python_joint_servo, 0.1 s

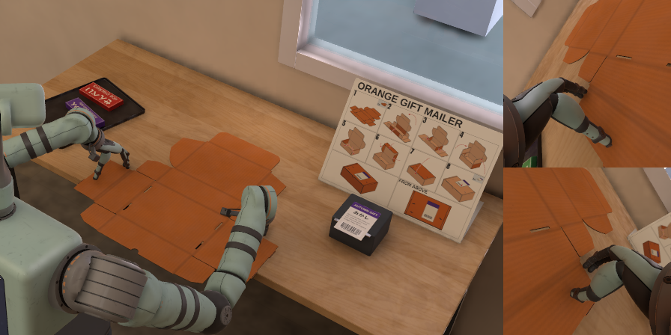R joints 42 20 -5 78 54 -98 29, 593 -226 16, -14 -4 -99, 95 26 -15, 43, tips 12 11 104, 18 66 106, 3 68 105. L joints 40 38 -25 88 65 -85 40, 570 234 17, -10 3 -99, -96 26 10, 81, tips 13 10 103, 18 -89 104, 3 -89 106. Torso joints 234. Base. Camera -513 -821 1323, 66 38 -65, 54 -84 6
right.servo_j([0.738, 0.348, -0.093, 1.369, 0.942, -1.710, 0.500])
right.gripper.move(0.043)
right.move_thumb(0.012, 0.011, 0.104)
right.move_index(0.018, 0.066, 0.106)
right.move_middle(0.003, 0.068, 0.105)
left.servo_j([0.706, 0.671, -0.436, 1.534, 1.126, -1.485, 0.703])
left.gripper.move(0.081)
left.move_thumb(0.013, 0.010, 0.103)
left.move_index(0.018, -0.089, 0.104)
left.move_middle(0.003, -0.089, 0.106)
torso.move(0.234)
base.move(0.000, 0.000, 0.000)

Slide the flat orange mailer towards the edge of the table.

right.servo_j([0.742, 0.348, -0.095, 1.359, 0.942, -1.709, 0.497])
right.gripper.move(0.042)
right.move_index(0.018, 0.065, 0.106)
right.move_middle(0.004, 0.068, 0.105)
left.servo_j([0.710, 0.668, -0.438, 1.524, 1.129, -1.487, 0.700])
left.move_middle(0.003, -0.086, 0.106)
base.move(-0.002, 0.000, 0.000)
